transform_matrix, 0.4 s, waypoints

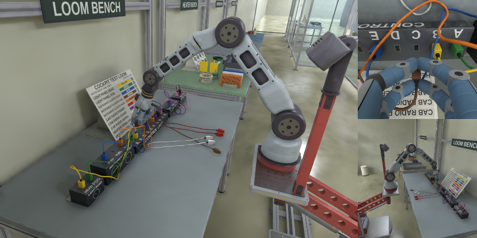R 946 28 121, 32 1 -95, 0 100 1, 0, tips 18 -5 146, 18 6 146, -18 7 147, -18 -10 146. Base. Camera 421 1015 679, 28 -86 -44, -94 -33 4
matrix: -0.948 0.000 0.318 0.946 0.002 1.000 0.006 0.028 -0.318 0.006 -0.948 0.121; gripper: 0.000; thumb: 0.018 -0.005 0.146; index: 0.018 0.006 0.146; middle: -0.018 0.007 0.147; ring: -0.018 -0.010 0.146
base: 0.000 0.000 0.000

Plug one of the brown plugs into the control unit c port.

matrix: -0.938 0.006 0.347 0.936 0.007 1.000 0.002 0.028 -0.347 0.005 -0.938 0.098; thumb: 0.018 0.006 0.141; index: 0.018 -0.011 0.138; middle: -0.018 -0.011 0.138; ring: -0.018 0.008 0.138
